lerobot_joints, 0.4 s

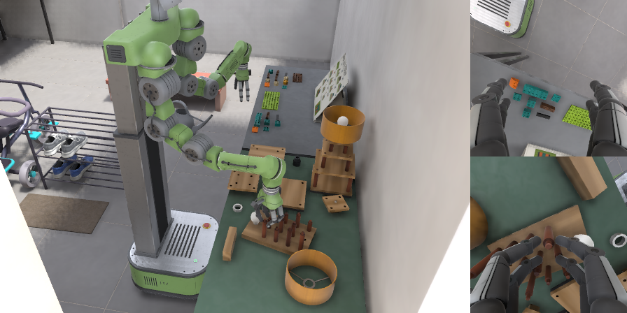R joints 18 -4 62 44 135 126 -24, 515 -334 105, 0 0 -100, -79 62 0, 22, tips 18 -19 146, 18 19 147, -18 19 147, -18 -19 147. L joints 62 -18 68 67 110 159 -20, 263 542 175, 0 0 -100, -37 93 0, 126, tips 18 74 147, 18 -74 147, -18 -74 147, -18 74 147. Torso joints 696. Base. Camera 578 -1464 1228, -14 79 -59, 98 18 1
{"right_j1.pos": 17.6, "right_j2.pos": -4.2, "right_j3.pos": 61.5, "right_j4.pos": 43.9, "right_j5.pos": 135.3, "right_j6.pos": 126.4, "right_j7.pos": -24.3, "right_grip.pos": 17, "right_thumb_x.pos": 18.4, "right_thumb_y.pos": -18.9, "right_thumb_z.pos": 146.4, "right_index_x.pos": 18.4, "right_index_y.pos": 18.8, "right_index_z.pos": 146.5, "right_middle_x.pos": -18.4, "right_middle_y.pos": 18.9, "right_middle_z.pos": 146.7, "right_ring_x.pos": -18.4, "right_ring_y.pos": -18.9, "right_ring_z.pos": 146.8, "left_j1.pos": 62.1, "left_j2.pos": -17.9, "left_j3.pos": 67.7, "left_j4.pos": 67.1, "left_j5.pos": 110.2, "left_j6.pos": 159.0, "left_j7.pos": -19.8, "left_grip.pos": 100, "left_thumb_x.pos": 18.4, "left_thumb_y.pos": 74.0, "left_thumb_z.pos": 146.6, "left_index_x.pos": 18.4, "left_index_y.pos": -74.1, "left_index_z.pos": 146.5, "left_middle_x.pos": -18.4, "left_middle_y.pos": -74.0, "left_middle_z.pos": 146.6, "left_ring_x.pos": -18.4, "left_ring_y.pos": 74.1, "left_ring_z.pos": 146.5, "t1.pos": 696.0, "forward.pos": 0.0, "left.pos": 0.0, "turn_left.pos": 0.0}

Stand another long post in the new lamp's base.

{"right_j1.pos": 17.5, "right_j2.pos": -4.3, "right_j3.pos": 61.5, "right_j4.pos": 44.0, "right_j5.pos": 135.3, "right_j6.pos": 126.3, "right_j7.pos": -24.2, "right_grip.pos": 0, "right_thumb_x.pos": 18.4, "right_thumb_y.pos": -11.3, "right_thumb_z.pos": 144.5, "right_index_x.pos": 18.4, "right_index_y.pos": 8.0, "right_index_z.pos": 143.1, "right_middle_x.pos": -18.4, "right_middle_y.pos": 7.7, "right_middle_z.pos": 143.2, "right_ring_x.pos": -18.4, "right_ring_y.pos": -7.2, "right_ring_z.pos": 143.3, "left_j1.pos": 62.1, "left_j2.pos": -17.9, "left_j3.pos": 67.7, "left_j4.pos": 67.1, "left_j5.pos": 110.2, "left_j6.pos": 159.0, "left_j7.pos": -19.8, "left_grip.pos": 100, "left_thumb_x.pos": 18.4, "left_thumb_y.pos": 74.0, "left_thumb_z.pos": 146.6, "left_index_x.pos": 18.4, "left_index_y.pos": -74.1, "left_index_z.pos": 146.5, "left_middle_x.pos": -18.4, "left_middle_y.pos": -74.1, "left_middle_z.pos": 146.5, "left_ring_x.pos": -18.4, "left_ring_y.pos": 74.1, "left_ring_z.pos": 146.5, "t1.pos": 696.0, "forward.pos": 0.1, "left.pos": 0.0, "turn_left.pos": 0.0}
